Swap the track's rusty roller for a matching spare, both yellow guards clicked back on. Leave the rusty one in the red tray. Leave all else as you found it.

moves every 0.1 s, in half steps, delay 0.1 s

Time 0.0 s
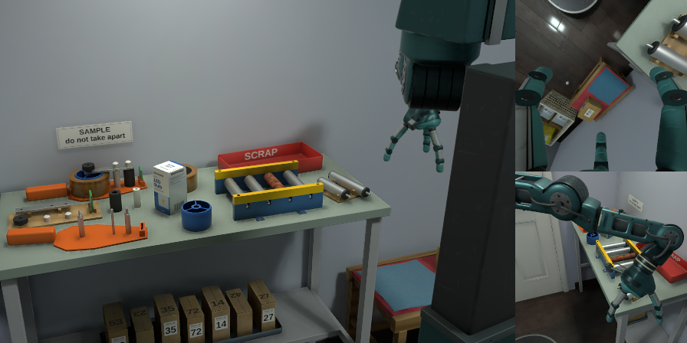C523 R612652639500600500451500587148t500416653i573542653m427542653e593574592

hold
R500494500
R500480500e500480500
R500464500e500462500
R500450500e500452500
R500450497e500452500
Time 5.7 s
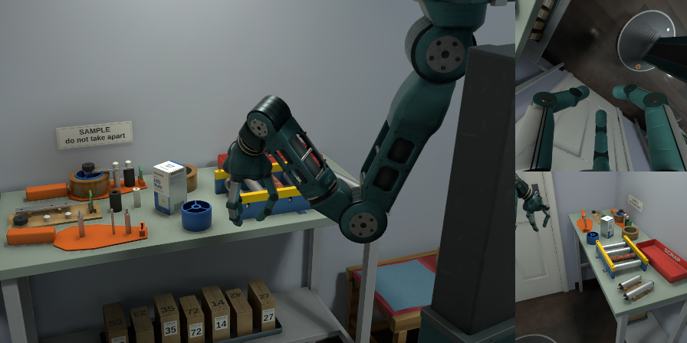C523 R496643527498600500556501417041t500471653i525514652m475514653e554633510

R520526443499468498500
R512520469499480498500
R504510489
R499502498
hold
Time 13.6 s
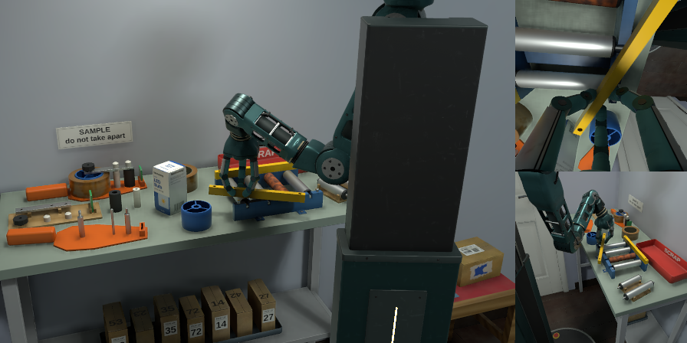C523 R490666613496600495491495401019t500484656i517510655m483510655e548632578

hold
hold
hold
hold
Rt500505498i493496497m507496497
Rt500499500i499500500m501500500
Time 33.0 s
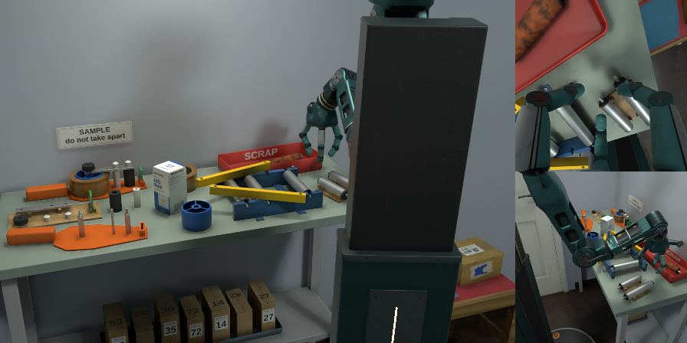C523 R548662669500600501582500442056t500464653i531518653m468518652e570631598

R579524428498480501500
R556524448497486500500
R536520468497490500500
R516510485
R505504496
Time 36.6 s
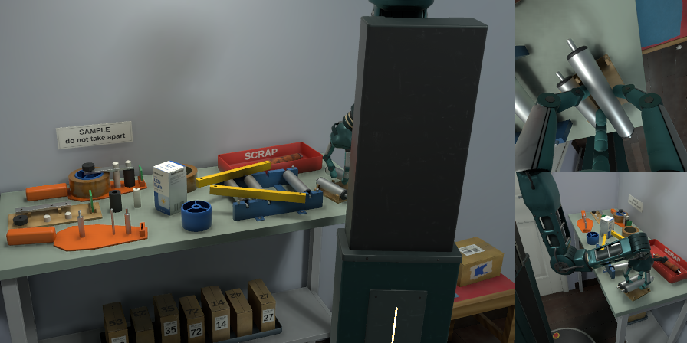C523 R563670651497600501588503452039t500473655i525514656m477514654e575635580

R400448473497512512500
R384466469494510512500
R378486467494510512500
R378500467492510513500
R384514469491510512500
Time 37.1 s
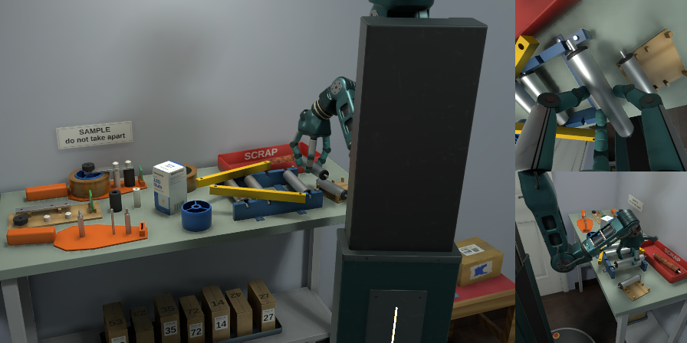C523 R534661644488599498582509443038t500473654i525514656m477514654e571636578

R400522473490512510500
R428524481493510508500
R454520489496508505500
R479512496498504504500
hold
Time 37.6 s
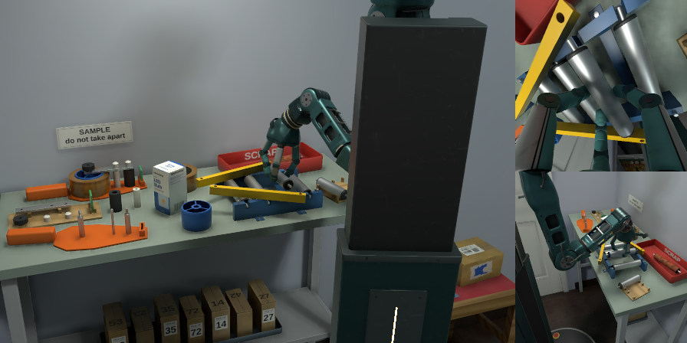C523 R514666638481598493576510436038t500473654i525514656m477514654e569636577

hold
hold
hold
R503500500503502500500
R504504502507502502500
R506510501508502501500
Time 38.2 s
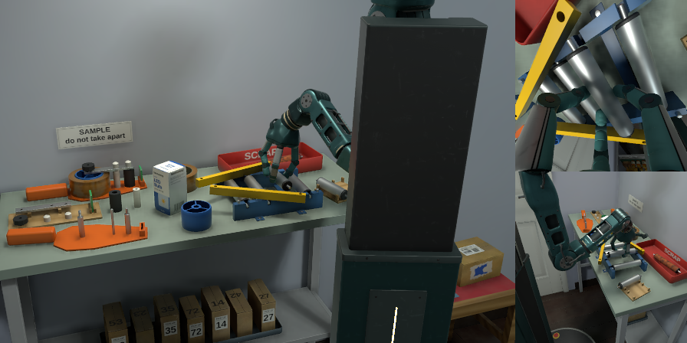C523 R514666638480598494576511436038t500473654i525514656m477514654e569636577

R506516501507502502500
R503520500504502502500
R503524500
R500522500
R500518500
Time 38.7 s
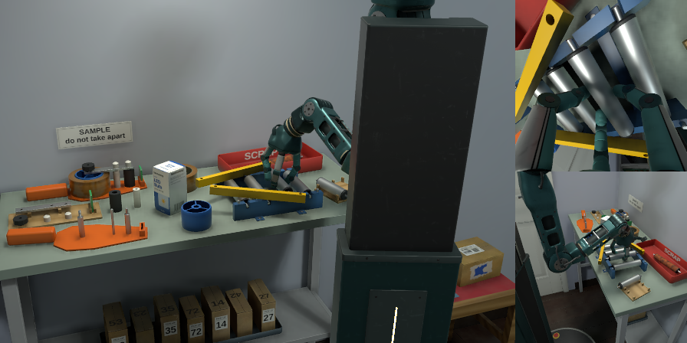C523 R515671638478598499574516435038t500473654i525514656m477514654e571636573

R500514500
R500508500
R500504500
hold
hold
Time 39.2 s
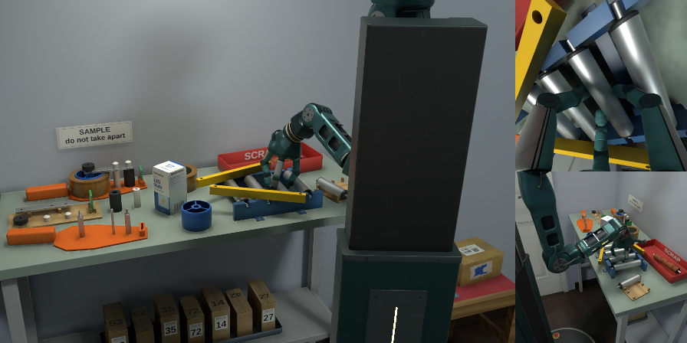C523 R514674639478598499574516435038t500473654i525514656m477514654e572636572

Rt500501499i489494496m502499499
Ri496498499m501500500
Rt500499500i501500500m499500500
Rt500499500i501501500m499501500
Rt500498500i501501499m498501500
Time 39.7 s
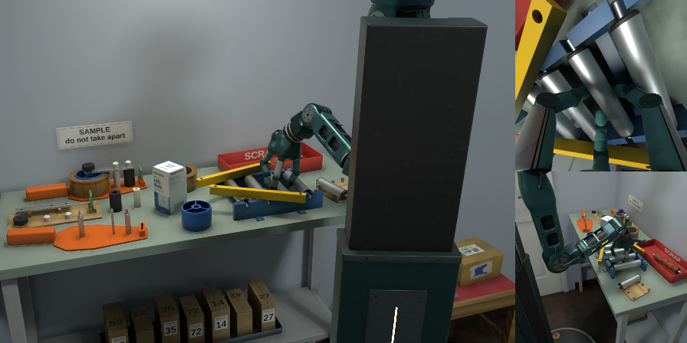C523 R514674638478598499574516435040t500473654i526515656m476514654e572636572

Rt500497500i502501499m497502500
R503494500t500494500i505503499m494503500
R503486500t500490499i510506497m490506498
R503474500503496498500t500493499i510506497m493504499
R500466500508490497500t500497499i509505497m497502499
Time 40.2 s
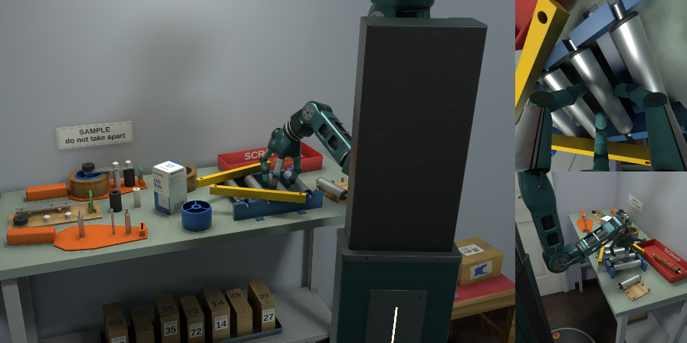C523 R515672638479598499575516435054t500464653i529517654m469518653e572636572

R497464500520478490500i503502499m501500500
R494466499532462483500t500501500i498499500
R492470496545444474500i496498501
R492476496556434468500
R492480496559430466500
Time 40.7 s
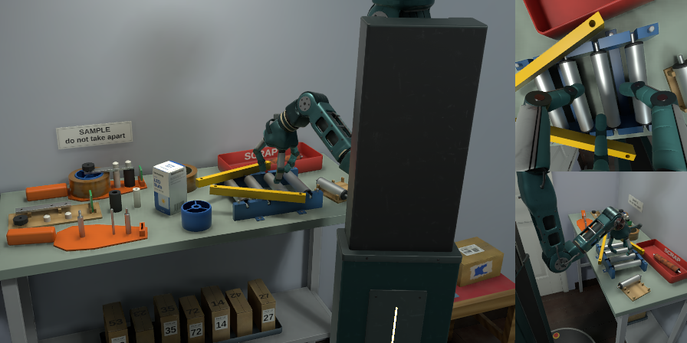C523 R514663639491597522593516468058t500464653i533519652m468518653e571636572

R492480496559428466500
R490480500559426466500
R488484501560428463500
R487484502561428462500
R484484502560428460500
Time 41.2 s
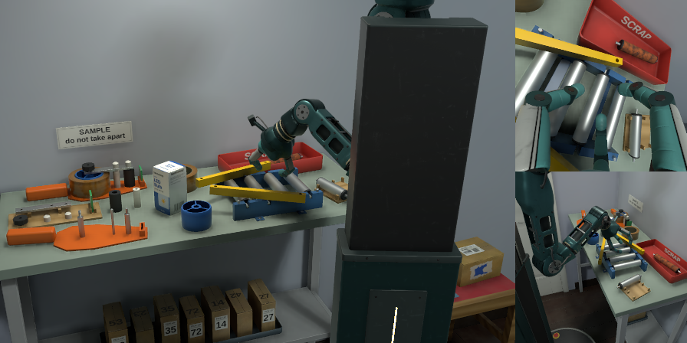C523 R511658640490575566593483534057t500464653i532518653m468518653e577636566

R484484505558428461500
R484486505557428460500
R482488506559428458500
R480488507560430457500
R477488510559430458500
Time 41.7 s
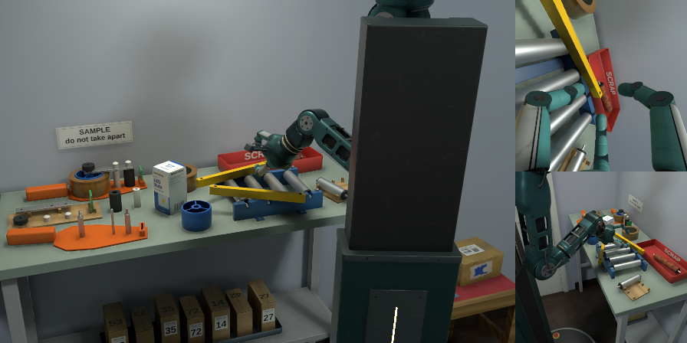C523 R507654641465545582550435557057t500464653i532518653m468518653e582635561

R478488511559428458500
R477490510558428457500
R476490511558430454500
R474490512558430454500
R474492512558428454500
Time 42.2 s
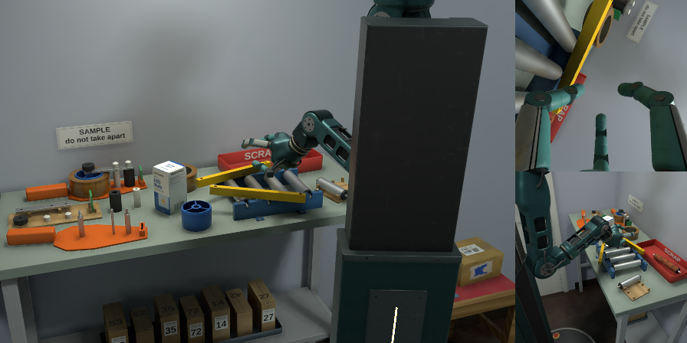C523 R499650643425525562483403518056t500464653i532518653m468518653e580636561

R474492512556428455500
R474492512555428454500
R474494512554428452500
R474494512554428452500
R474496512554428452500
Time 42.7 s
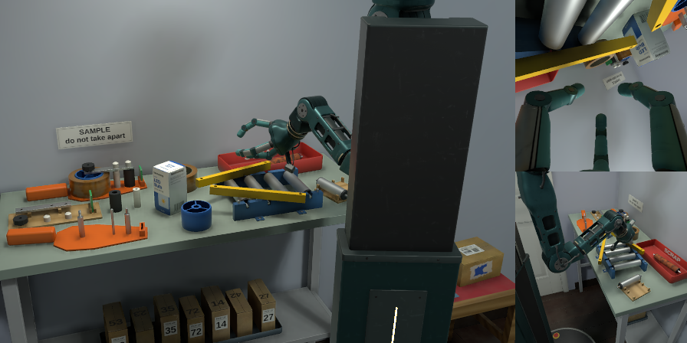C523 R492648646410539521456426449056t500464653i532518653m468518653e571636572

R473498510554428452500
R474500509550428450500
R478506507547428450500
R481512504546426448500
R484518502542426446500
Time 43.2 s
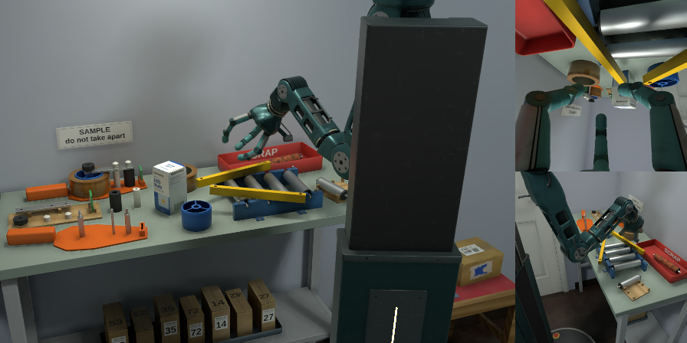C523 R486649647429570494480471406056t500464653i532518653m468518653e560633587

R488520501541426444500
R491520502538424444500
R493520500533428448500
R494518499528436454500
R497514500520452467500
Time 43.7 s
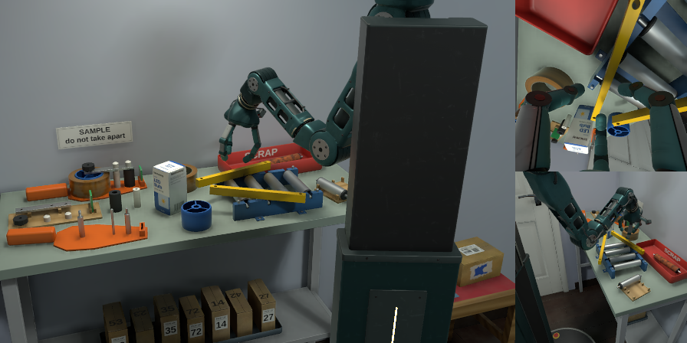C523 R484655648478597491540501408056t500464653i532518653m468518653e547628595

R499508498514468479500
R500504500507484490500
hold
hold
hold
Rt500495500i504502500m495503500
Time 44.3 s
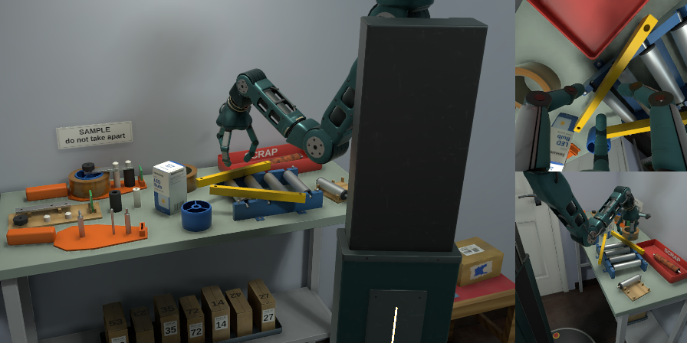C523 R484657648497600499563501422056t500464653i532518653m468518653e543626595

Rt500489500i509505500m491505500
Rt500487500i511506500m489507500
hold
hold
hold
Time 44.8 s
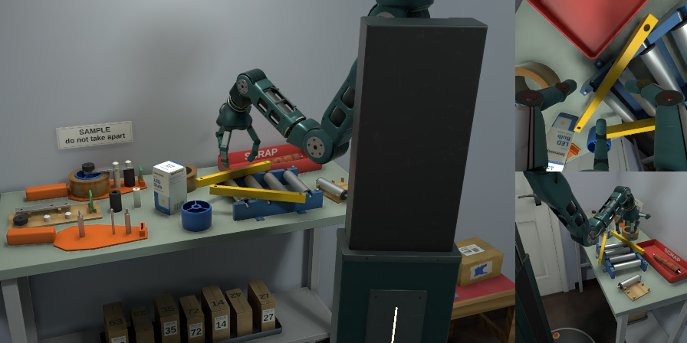C523 R484657648497600499563501422081t500451653i542524653m458524653e543626595

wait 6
R500504500
R500510500
R502520499
R500532500
R500536500
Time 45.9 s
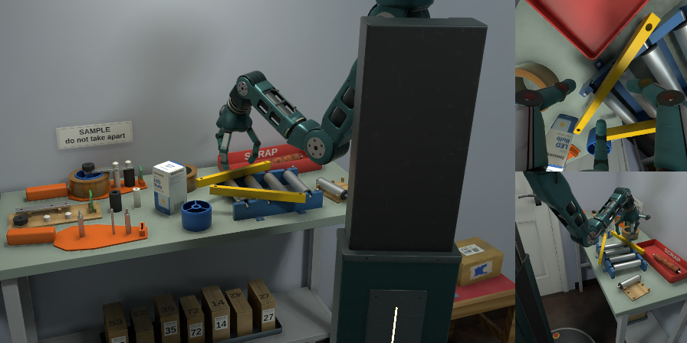C523 R484659648497600499563501422083t500450653i543525653m457525653e544627595

R500530500
R500522500
R500514500
hold
hold
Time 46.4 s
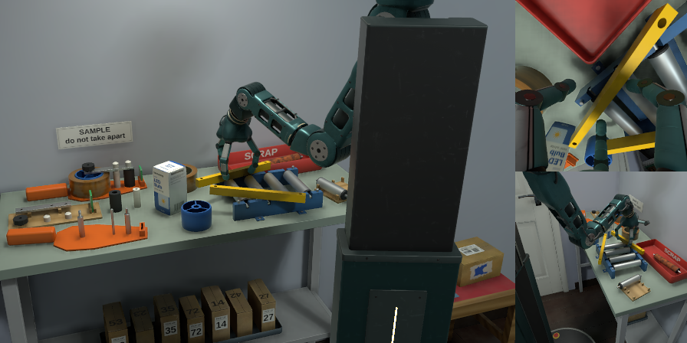C523 R484666648497600499563501422083t500450653i543525653m457525653e545628593

R500500500
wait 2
Rt500521500i487493500m513493500
Rt500513504
Rt500517502
Rt500519499
Rt500523496
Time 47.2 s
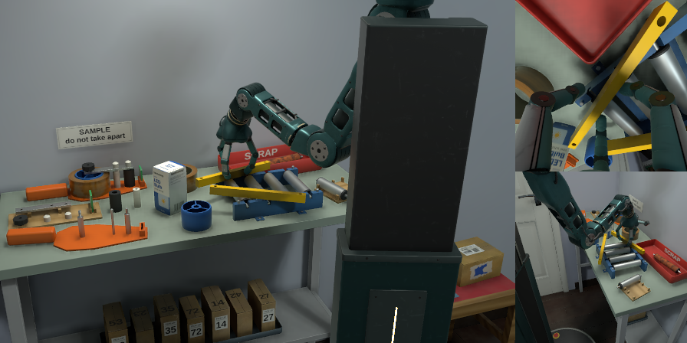C523 R484667648497600499563501422056t500465655i532518653m468519653e545628593

Rt500523495
Rt500522493
Rt500518493
Rt500523488
Rt500523487i498499499m503498499
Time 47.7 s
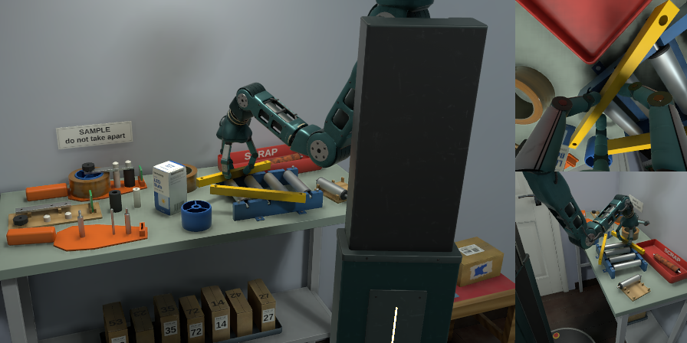C523 R484667648497600499563501422038t500491651i531518653m468518653e545628593

Ri497498498m504497498
Ri495497498m506496498
Ri494497498m508496498
R501494502i493496498m509495498
R504484502500504500500
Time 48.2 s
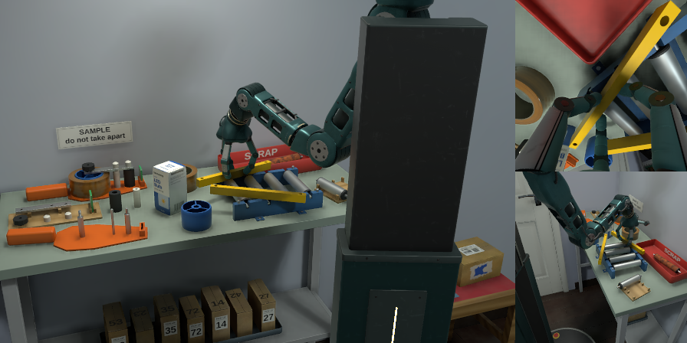C523 R484667648497600499563501422037t500493652i532518652m468518653e545628593

R518474511502512499500
R537470522500522497500
R558478534500532497500
R568490541501538494500
R560504533501532494500
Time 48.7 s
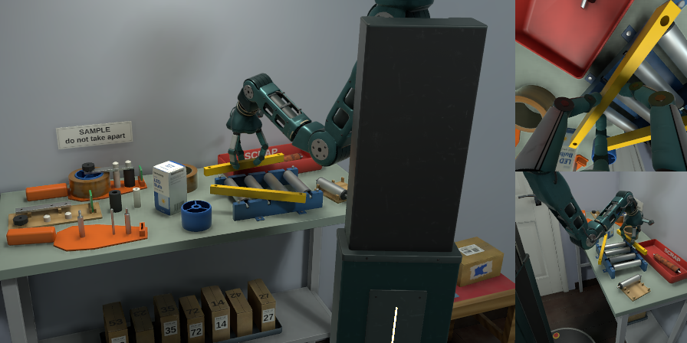C523 R491661652498600500550501414037t500493652i532518652m468518653e546628595

R538508521500522497500
R518508511
R505504504500504500500
hold
hold
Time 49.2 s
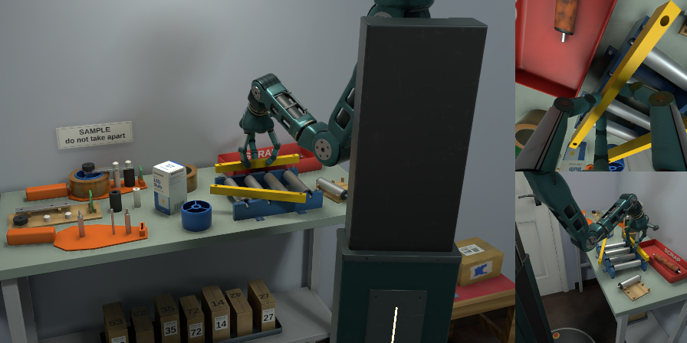C523 R501663658500600500534500406037t500493652i532518652m468518653e549628596

R500502500499500498500
R498504501496500498500
R498510501496500498500
R498516501496500498500
R499518498
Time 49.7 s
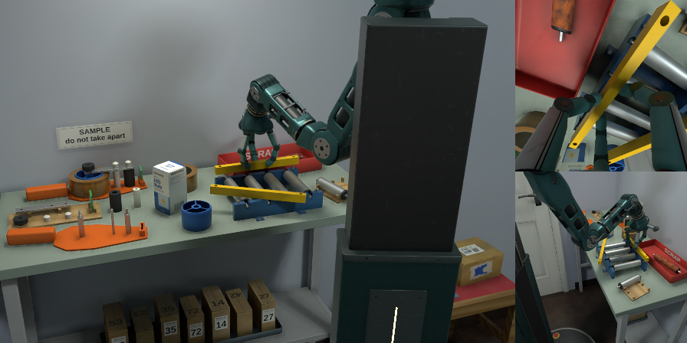C523 R500664658501600498534498406037t500493652i532518652m468518653e548628596

R499516498
R500514500
R500510500
hold
hold
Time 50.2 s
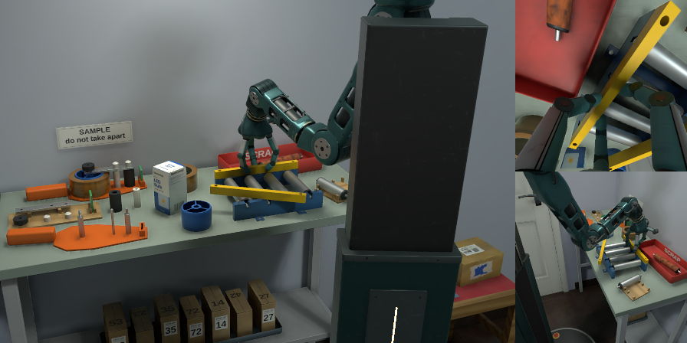C523 R500667658501600497534497406037t500493652i532518652m469518653e548628596

R502506499
R502510499
R502516499
R502522499
R502524499
R502526499
hold
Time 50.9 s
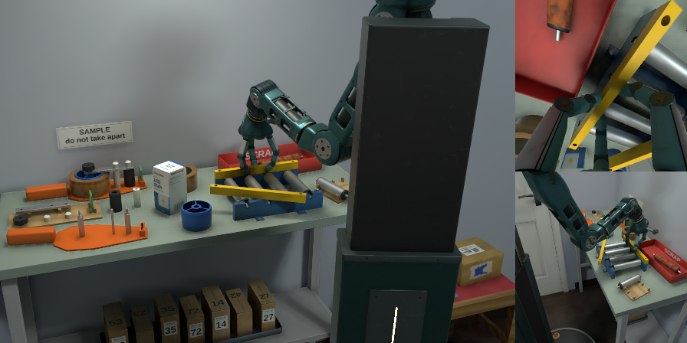C523 R500668658501600498534498406037t500493651i531518652m469518652e548628596

R502526499
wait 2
R502528499
R502532499
R502536499
R502538499i498499501m502499500
R500540500i496498502m503498501
R500542500i495497503m504497501
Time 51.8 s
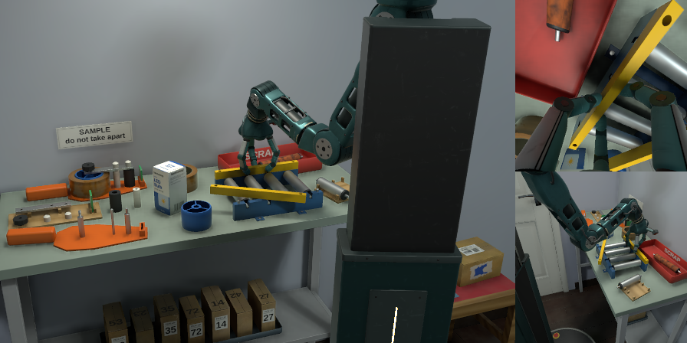C523 R500668658500600498534498406037t500493651i532518652m468518652e548628596

Ri493496503m506496502
Ri492495502m508495501
Ri491495501m509495501
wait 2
R500540500
R500536500
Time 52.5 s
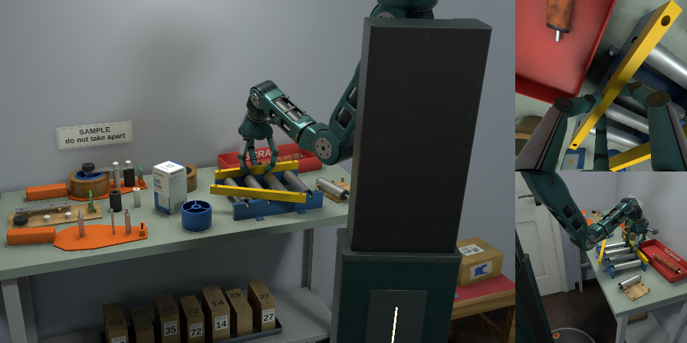C523 R500668658501600498534498406036t500493651i531518654m469518654e548627597

R500528500
R500518500
R500510500
R500502500
R500498500
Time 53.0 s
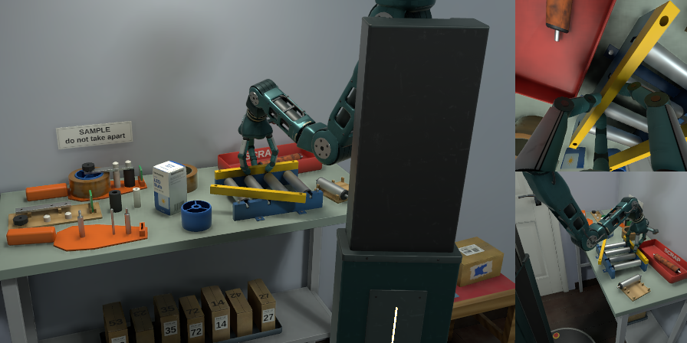C523 R500667658502600497534497406036t500492652i531518655m469518655e548628597

R500496500501500502500i500500497m501499497
Ri505503497m498501497
Ri508505497m495503497
Ri506503497m497502497
Ri502501497m500500497
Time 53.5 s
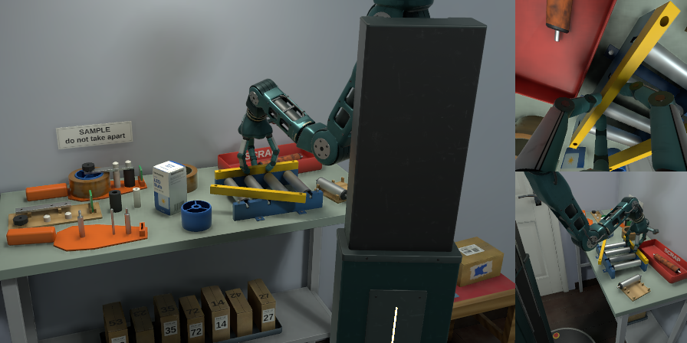C523 R500667658501600497534496406039t500493652i533519653m467519653e548628596

Rt500516491i501500498m501499498
Rt500505497i500500501m501500500
Rt500499500m499500501
Rt500499500i502501501m498501501
Rt500499499i503502500m497501500
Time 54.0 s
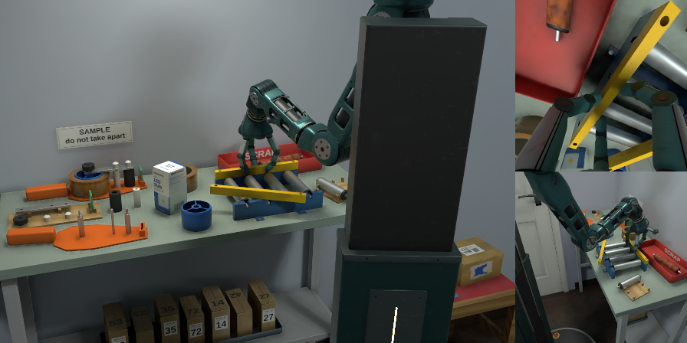C523 R500667658501600497534497406040t500491652i533519652m467519652e549628596

Rt500499499i503502500m497502500
R500498500t500494499i506503500m494503500
R500496500t500481500i511506500m489506500
R500490497t500473501i515508500m485509500
R501478494500502500500t500470501i515509500m484509500
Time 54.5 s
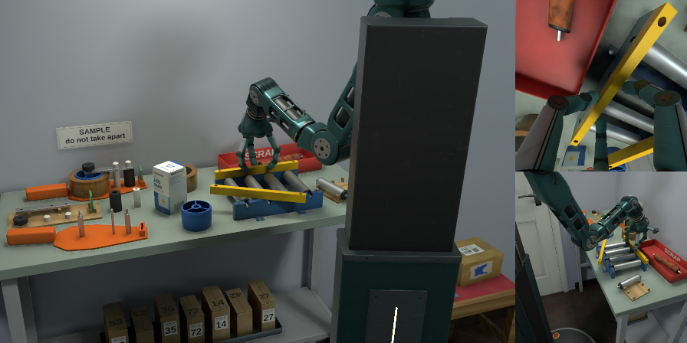C523 R500666658501600497534497406055t500483652i539523652m461523652e548628596

R500468487500506500500t500477500i512507500m488507500
R502462469500512500500t500486500i506503500m495503500
R502462446501518502500i501500500m499500500
R502470419501526502500i498499500m502499500
R504480399501532502500i496498500m504498500
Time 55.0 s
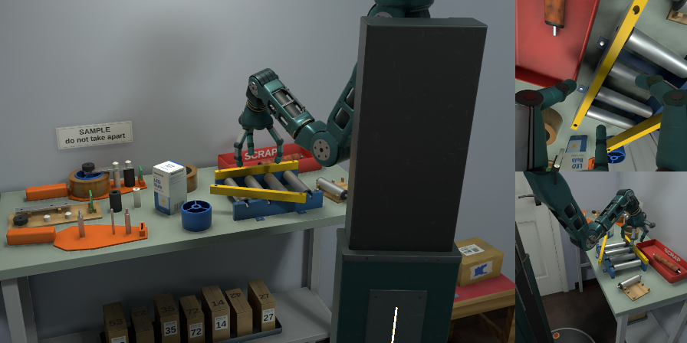C523 R500658651500600498526498404100t500450653i555531653m446531652e548628594

R504492389500532503500i496498500m504497500
R505502386500530503500i496497500m505497500
R503508395498528501500i496498500m504498500
R503512410497524502500i496497500m504498500
R502514436497516502500i496497500m504498500
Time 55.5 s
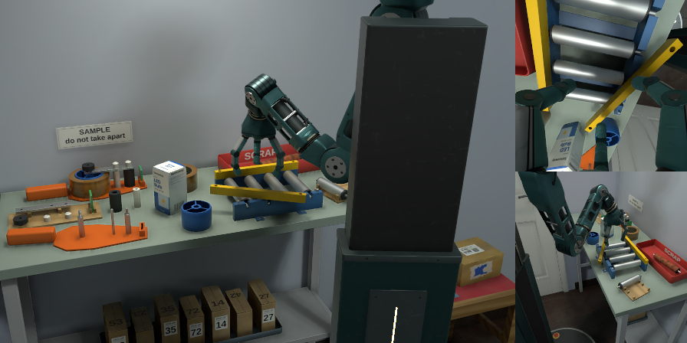C523 R501656624497600500499500400093t500450653i549529652m451528652e552633580

R500512460497510500500i495497500m505497500
R500506480
hold
hold
hold
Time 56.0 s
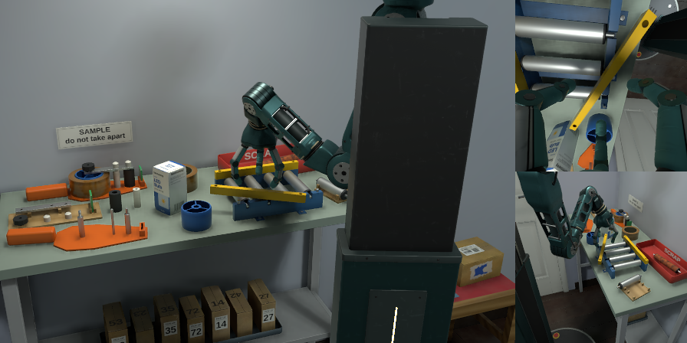C523 R501658614496600499490498400084t500450653i544525652m456525652e555634576

R501506504500502500500
R503512508500504500500
R503524508500504500500
R503532508
R502534503500502500500
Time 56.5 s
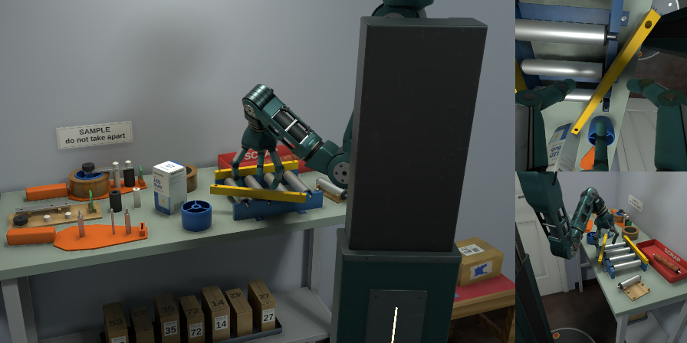C523 R502660615496600499488498401084t500450653i544525653m457525652e556634576

R501530502
R500522500
R500514500
hold
hold
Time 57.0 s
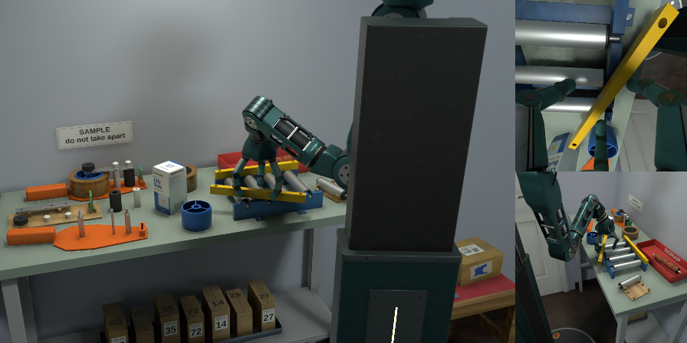C523 R502667616496600499488498401084t500450653i544525653m457525652e558635575

hold
Rt500521500i487492500m513492500
Rt500514504
Rt500518501
Rt500519499
Rt500523496
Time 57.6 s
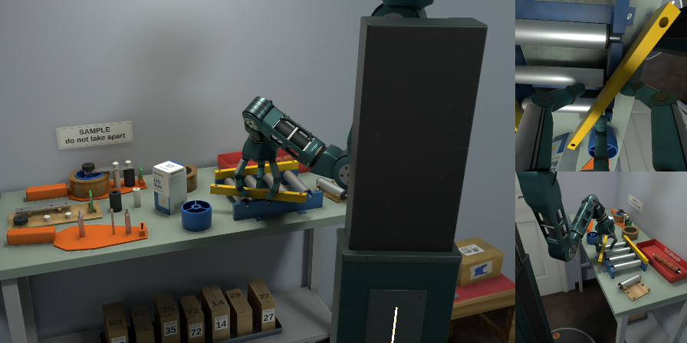C523 R502667616496600499488498401056t500465655i533519653m468519653e558635575

Rt500522495i498499500
R500500500t500521493i497498499
Rt500516494i496498499
Rt500522490i495497499
Rt500522489m502499500
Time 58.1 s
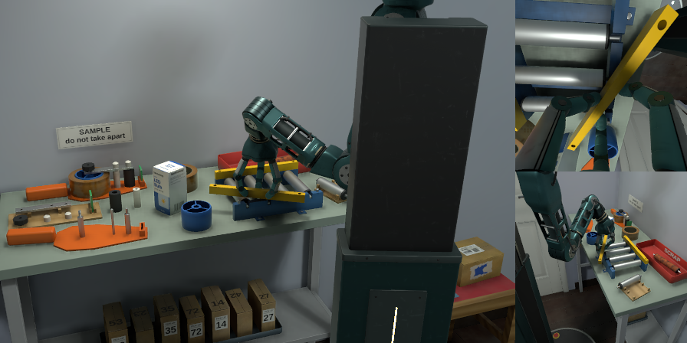C523 R502667616496600499488498401038t500491651i531518653m469518653e558635575

Rt500522487i493496498m504498499
Rt500522487i492495498m506497499
Ri491495497m507496498
R500494500500498500500i490494496m509495497
R503486500500494500500
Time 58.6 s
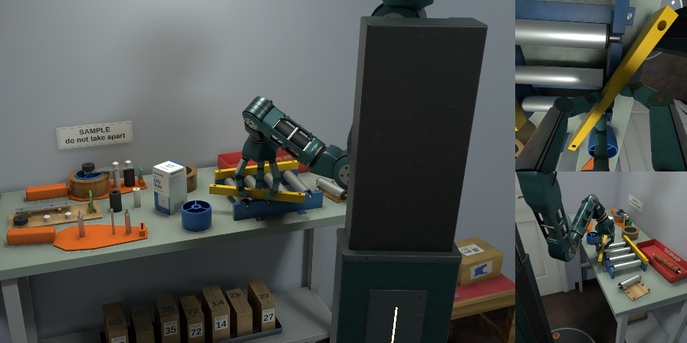C523 R502667615496600499488498401037t500493652i531518653m468518653e558635575

R517474502502482499500
R532466503503468498500
R549472506502454496500
R556486505504446495500
R549504506503454498500
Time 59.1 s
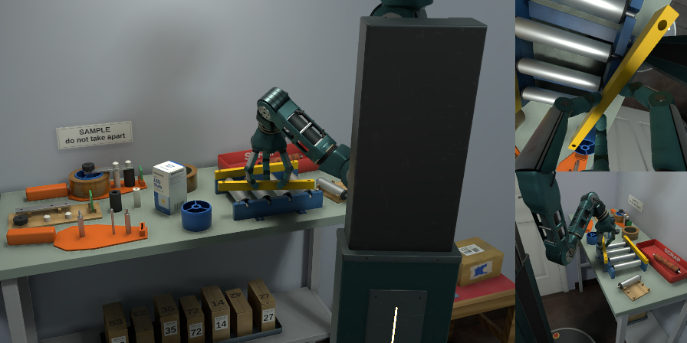C523 R508661616498600499510499400037t500492652i531518652m469518653e563635574

R532512503502468499500
R514512502
R503504500502496499500
hold
hold
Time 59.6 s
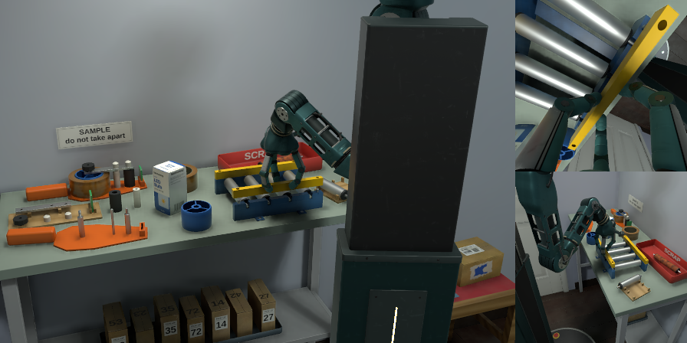C523 R515663617500600501534501406037t500492652i531518652m469518653e572636570

R501502502
R504506502498500501500
R504512502
R504516502
R501518502
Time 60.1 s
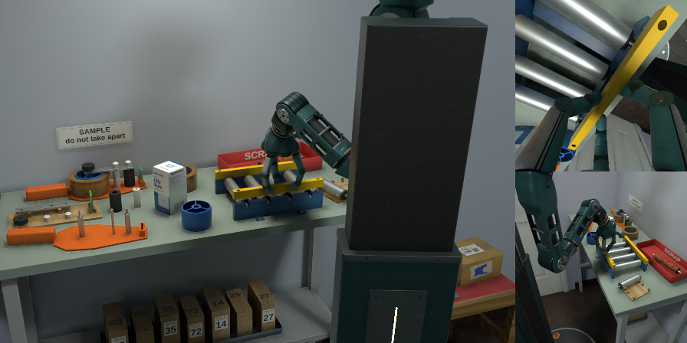C523 R516665617499600500534500406037t500492652i531518652m469518653e572636570

R500518500
R500514500
R500508500500498500500
hold
hold
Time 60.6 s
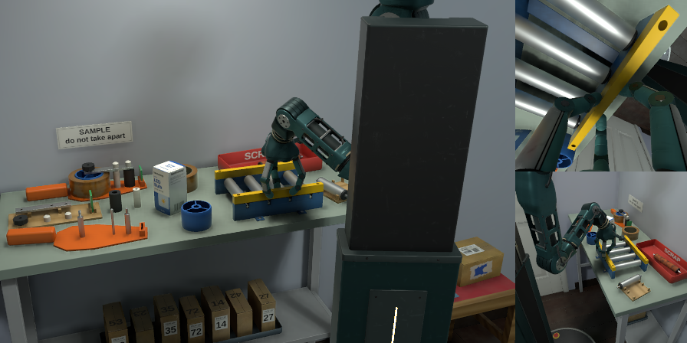C523 R516668618499600500534501406037t500492652i531518652m469518653e574636569

R500506500
R500510500
R500514500
R500518500
R500522500
R500522500
R500522500
